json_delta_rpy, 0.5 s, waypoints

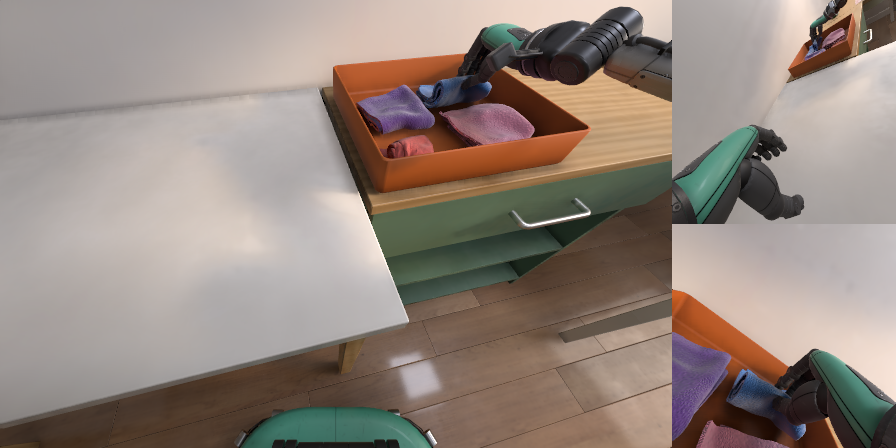R 784 -271 870, 53 10 -84, 83 16 54, 4, tips 15 35 125, 22 54 127, 1 53 126, -13 49 122, -28 49 110. L 415 470 931, 12 -9 -99, -82 55 -15, 66, tips 15 -6 124, 21 -88 125, 4 -88 125, -12 -88 121, -27 -88 110. Base. Head 0 32. Camera 245 0 1088, 60 0 -80, 0 -100 0

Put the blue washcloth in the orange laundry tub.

{"right": {"position": {"x": -5.1, "y": -2.4, "z": -20.4}, "rotation": {"roll": 0.0, "pitch": -0.1, "yaw": 0.0}, "grip": 0.00, "thumb": {"thumb_x": 4.5, "thumb_y": 37.9, "thumb_z": -18.3}, "index": {"index_x": -3.1, "index_y": -22.2, "index_z": -10.4}, "middle": {"middle_x": 3.7, "middle_y": -13.1, "middle_z": -6.8}, "ring": {"ring_x": 1.0, "ring_y": -1.1, "ring_z": -0.7}, "little": {"little_x": 0.2, "little_y": 1.3, "little_z": -0.1}}, "left": {"position": {"x": 0.4, "y": 0.2, "z": 0.1}, "rotation": {"roll": 0.0, "pitch": 0.0, "yaw": -0.1}, "thumb": {"thumb_x": 0.0, "thumb_y": -0.3, "thumb_z": 0.0}, "index": {"index_x": -0.1, "index_y": -0.1, "index_z": -0.4}, "middle": {"middle_x": -0.4, "middle_y": 0.1, "middle_z": -0.2}, "little": {"little_x": -0.9, "little_y": -1.4, "little_z": 0.3}}, "base": {"forward": 0.1, "left": -0.3, "turn_left": 0.0}}
